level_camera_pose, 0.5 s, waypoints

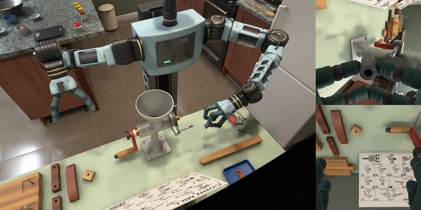R -329 540 444, 19 87 -46, 93 0 37, 112, tips 19 -66 131, 19 66 131, -19 66 131, -19 -66 131. L 159 680 482, -83 46 -31, -43 -89 -16, 14, tips 19 15 109, 19 -15 109, -19 -7 108, -19 6 108. Base. Camera 832, -4 76 65, 100 5 0
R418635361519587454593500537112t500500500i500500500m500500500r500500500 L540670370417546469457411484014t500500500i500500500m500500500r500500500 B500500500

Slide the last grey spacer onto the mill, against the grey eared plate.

R418635361518587454593500537112 L529666370407500463500400500000t500498499i500504498m500503498r500498498
